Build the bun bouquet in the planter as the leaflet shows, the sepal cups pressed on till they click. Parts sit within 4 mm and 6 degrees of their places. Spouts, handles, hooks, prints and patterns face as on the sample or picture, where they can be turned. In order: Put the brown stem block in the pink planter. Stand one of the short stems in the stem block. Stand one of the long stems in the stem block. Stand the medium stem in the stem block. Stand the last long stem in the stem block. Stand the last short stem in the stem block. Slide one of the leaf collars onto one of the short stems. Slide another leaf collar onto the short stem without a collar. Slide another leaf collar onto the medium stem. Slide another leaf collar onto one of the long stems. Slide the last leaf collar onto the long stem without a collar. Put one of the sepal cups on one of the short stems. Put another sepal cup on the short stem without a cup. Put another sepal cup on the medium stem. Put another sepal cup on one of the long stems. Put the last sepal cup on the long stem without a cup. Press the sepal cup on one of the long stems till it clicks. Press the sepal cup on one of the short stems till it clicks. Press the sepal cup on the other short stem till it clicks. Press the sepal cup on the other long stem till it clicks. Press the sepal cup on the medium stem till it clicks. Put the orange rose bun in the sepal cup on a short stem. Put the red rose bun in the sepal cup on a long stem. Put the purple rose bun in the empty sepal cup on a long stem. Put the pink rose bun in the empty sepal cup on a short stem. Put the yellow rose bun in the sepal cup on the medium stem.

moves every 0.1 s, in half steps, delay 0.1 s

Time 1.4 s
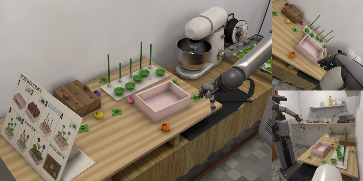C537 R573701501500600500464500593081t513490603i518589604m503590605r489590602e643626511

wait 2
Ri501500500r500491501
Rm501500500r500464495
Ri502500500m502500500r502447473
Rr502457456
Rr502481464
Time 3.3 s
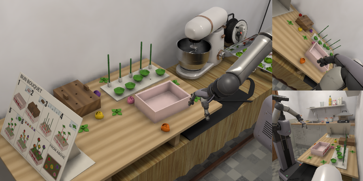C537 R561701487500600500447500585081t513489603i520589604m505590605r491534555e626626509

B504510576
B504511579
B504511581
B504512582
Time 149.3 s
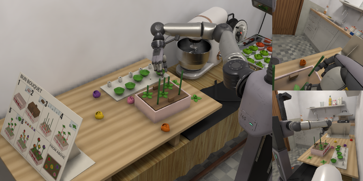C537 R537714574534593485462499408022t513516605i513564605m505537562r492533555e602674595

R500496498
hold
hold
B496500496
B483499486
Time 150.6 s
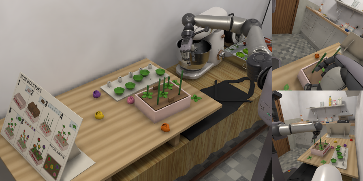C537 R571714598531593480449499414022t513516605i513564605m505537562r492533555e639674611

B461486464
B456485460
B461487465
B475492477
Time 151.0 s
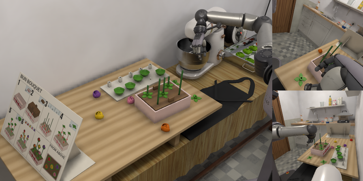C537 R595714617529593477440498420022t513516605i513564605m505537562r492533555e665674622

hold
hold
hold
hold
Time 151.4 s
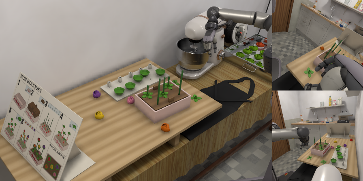C537 R600714620529593476438499421022t513516605i513564605m505537562r492533555e668674623

hold
hold
hold
hold
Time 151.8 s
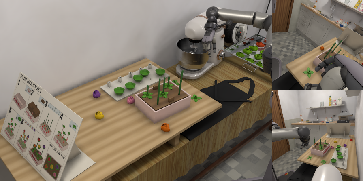C537 R600714620528593476438499421022t513516605i513564605m505537562r492533555e668674623

hold
hold
R494510490500506500500
R487526479500512500500
R476552461500524500500
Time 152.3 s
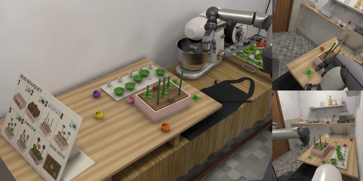C537 R600714620528593476437499422022t513516605i513564605m505537562r492533555e669674623

R465574444500536500500
R457592432500544498500
R453602426500548500500
R452606424500550500500
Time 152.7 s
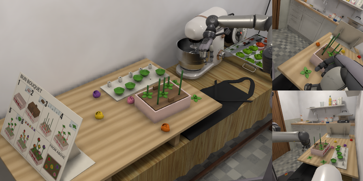C537 R594726611524593471424499435022t513516605i513564605m505537562r492533555e670674623

R452606422500550500500
R454604422500550500500
R455600426500548500500
R463582438502540500500
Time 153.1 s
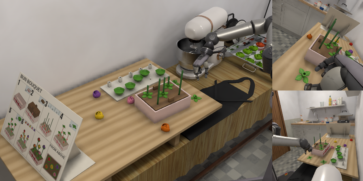C537 R586743599516593466409500458022t513516605i513564605m505537562r492533555e667675624

R472560453500530500500
R483534471
hold
hold
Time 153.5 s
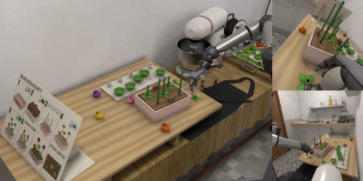C537 R582753592510593464404500473022t513516605i513564605m505537562r492533555e662675625

hold
hold
R500510498502498500500t500505500i500496500
R500520498
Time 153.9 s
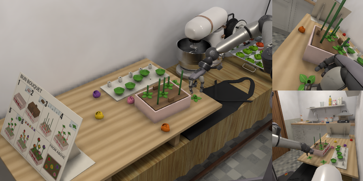C537 R582753592510593464404500473021t513517605i513563605m505537562r492533555e662675625

R498532498502498500500t500505500i500496500
R498536498502498500500t500505500i500496500
R498534498t499505500i499496500
R498528498t499504500i499496500
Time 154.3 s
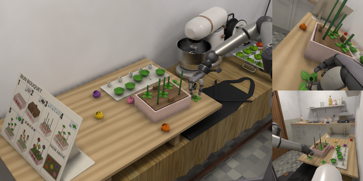C537 R582759592511593464404500472012t513523605i513558605m505537562r492533555e659677625

R500518498t500504500i500495500
R500510500t500505500i500495500
Rt500505500i500495500
Rt500501500i500499500
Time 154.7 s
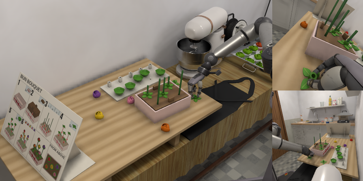C537 R582761592510593465404500472005t513528605i513554606m505537562r492533555e658678626

Rt500504498i501495498
Rt500506497i501492497m500500497r500500498
hold
Rt500507498r500500497
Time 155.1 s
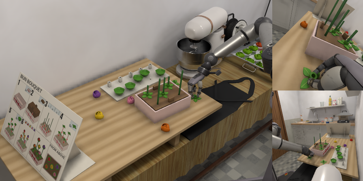C537 R581761592510593465404500472005t513528604i513553605m505537560r492533554e658678626

Rm500500497
hold
R500492498m500500497r500500498
R500480496500498500500
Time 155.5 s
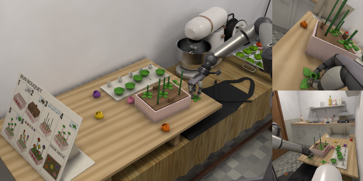C537 R582761592511593465404500472005t513528604i513553605m505537557r492533551e658678626

R503458486500494500500t499506499i501494499m500500498r500501498
R508436468500486500500t499504499i500496499
R510416448500476500500m500500501
R509398430500470500500i501496499r500501501e516472495
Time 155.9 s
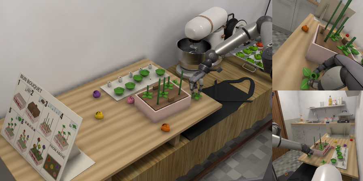C537 R582753588512593465406500466005t512527604i513553605m505537555r492534549e661675625

R504388420500464500500t501505499e504476496
R496380418500464500500
R484378419500462500500t501506499i501495499
R471374427500462500500i500494498r500500499
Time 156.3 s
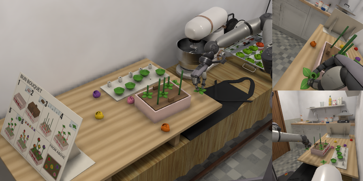C537 R582735576519593469414500449005t513528604i513553605m505537556r492535551e660672625

R455374438500462500500t500507498i500493498m500500499
R438376449500462500500
R424382462500462500500t501506498i501494499m500501498r499500499
R411392474500464500500t501504499i501496499m500501500
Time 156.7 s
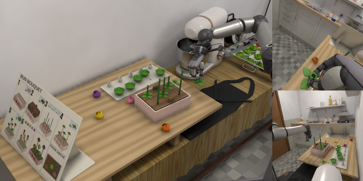C537 R574715568525593474427500432005t513528604i513553605m505537555r492535549e646678626

R415412484500468500500m500500501r500500501
R428442493498476500500t500504499
R452468496500484500500
R474486499
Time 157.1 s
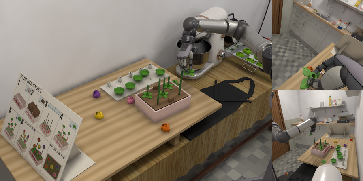C537 R562704566529593477438500421005t513528605i513553605m505537556r492535550e628684622

R490494498500496500500
hold
hold
hold
R498498510
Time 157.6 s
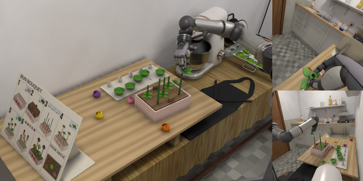C537 R561703566529593478440500420005t513528605i513553605m505537556r492535550e626684621

R495498522502500500500
R490502542504498498500
R487508553
R488516547504498498500
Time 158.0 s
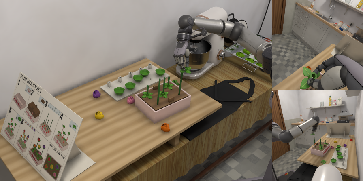C537 R559703571530593479440501420005t513528605i513553605m505537556r492535550e626684621

R492520534504498498500
R495520516
R500516506
R500514500
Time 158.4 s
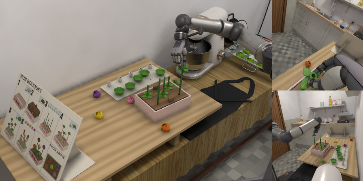C537 R558706576531593481441503419005t513528605i513553605m505537556r492535550e626684621

R500512498
R500514498
R500518498
R500524498
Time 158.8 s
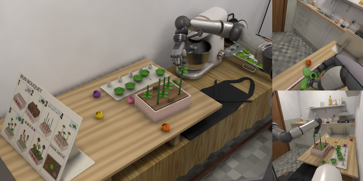C537 R558709576531593481441503419005t513528605i513553605m505537556r492535550e626685621

R500534498
R500554498
R498576498
R498592498
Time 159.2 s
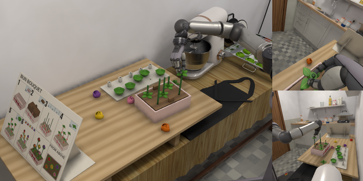C537 R558715576531593481441503419005t513528605i513553605m505537556r492535550e627685622

R498600500
R498602500
R498600500
R500588498
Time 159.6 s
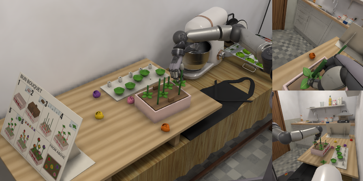C537 R557731576531593481441503419005t513528605i513553605m505537556r492535550e627687622

R500570498
R500548498
R500530498
hold
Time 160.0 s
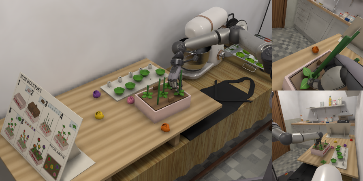C537 R557742576531593481441503419005t513528605i513553605m505537556r492535550e626689621

hold
hold
hold
Rt501503499i500497499m500500501
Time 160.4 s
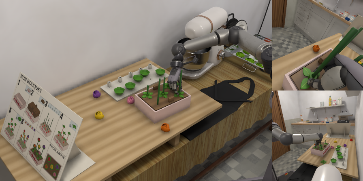C537 R557743576531593481441503419005t513528605i513553605m505537556r492535550e626689621

R500496498t500501500i500499500
R500494498t500499500i500501500m500500499
R500488498t500498500i500502500m500500499
R502476498t500497500i500503500
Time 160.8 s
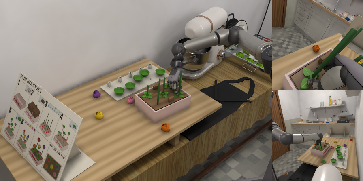C537 R557743576531593481441503419007t513526605i513555605m505537556r492535550e626689621

R502462500500502500500t500496500i500504500
R502444500500510500500t500490500i500508500m500499502r500499502
R500430504500520502500i500506500m500500505r500499504
R501422514500530502500m500500505r500499504
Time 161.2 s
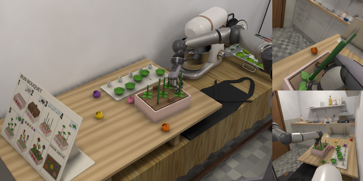C537 R557736576530593480438503422019t513518605i513562605m505536558r492534552e628687622

R503422524500536502500m500500504
R504436540498538500500m500500502
R504454552498538500500r500500501
R503478570498540500500e550474508
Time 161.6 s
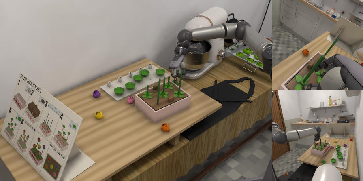C537 R557725582525593474423502436022t513516605i513563605m505536562r492534555e635683624

R502500582500544500500e554474509
R502520590500548502500e552470506
R502534592500550502500
R504544590500550502500
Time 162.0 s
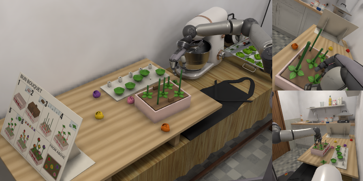C537 R557727595517593468410501457022t513516605i513563605m505536562r492534555e643679626

R504552588500552500500
R504558584500552500500
R504562582500552502500
R504566578500552502500
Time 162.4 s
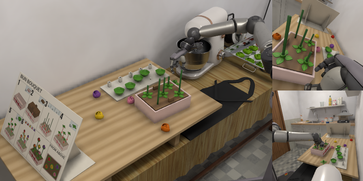C537 R557736609507593464401501484022t513516605i513563605m505536562r492534555e649677626

R502568576500552502500
R503572570500550502500
R503572564500548502500
R504560548500540500500
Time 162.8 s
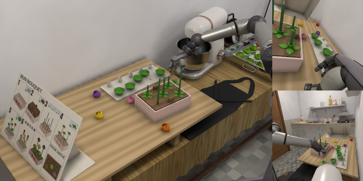C537 R557747621495593463401500512022t513516605i513563605m505536562r492534555e650677626

R502546532500530500500
R501528514
hold
hold
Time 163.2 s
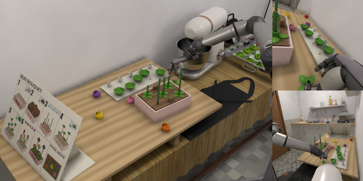C537 R557753625491593463403500525022t513516605i513563605m505536562r492534555e649677626

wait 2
R500498498
hold
R500502500500498500500t500505500i500495500
R498510498500494500500
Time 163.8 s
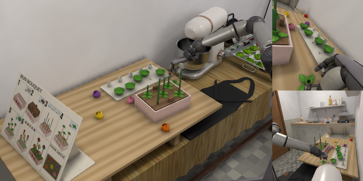C537 R557753625491593464403500525020t513517605i513562605m505536562r492534555e648677626

R498520498500488500500t500505500
R496530498502486500500t500505500i500495500
R496536498502486500500t500505500
R498536498t500505500i500495500
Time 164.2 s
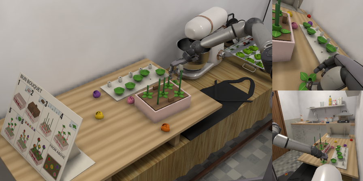C537 R557758625493593463402500518011t513523605i513556605m505536562r492534555e646680626

R500528498t500504500i500495500
Rt500505500i500495500
R500506498500500500500t500501500i500498500
Rt500504498i501495498r500500499
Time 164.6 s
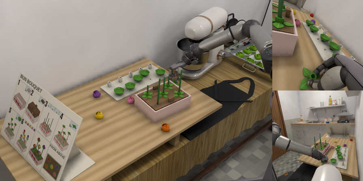C537 R557761625494593464401500516006t513526605i513553606m505536562r492534555e645682626

Rt500507497i501493497m500500497r500500497
Rt500507498
Rt500508498
Ri501493499m500500497r500500498
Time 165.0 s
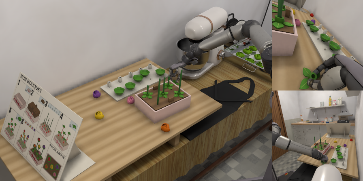C537 R557761625494593463401500517005t513527604i513552605m505537559r492534553e645682626

Rr500500498
hold
R500498498i501493498m500500497r500500498
R500486498
R496472496500498500500
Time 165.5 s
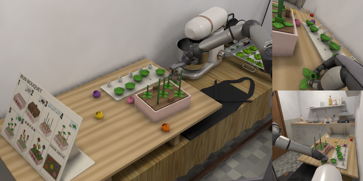C537 R557761625494593463401500517005t513527604i513552606m505537556r492534550e645682626

R480454489500490500500m500501499r500501499
R461438480500478500500
R436424465500466500500
R416414452500458500500
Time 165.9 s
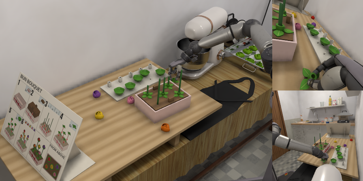C537 R554754623496593463400500510005t513527604i513552606m505538554r492535549e643682626

R409408440500454500500
R407404432500452500500
R412404424500452500500
R418404418500452500500
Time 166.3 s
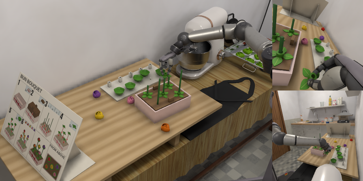C537 R540740614506593463401500485005t513527604i513552606m505538554r492535549e629686623

R426404408500452500500
R435404403500452500500e395504443
R445406395500450502500e399498437
R455408390500450500500
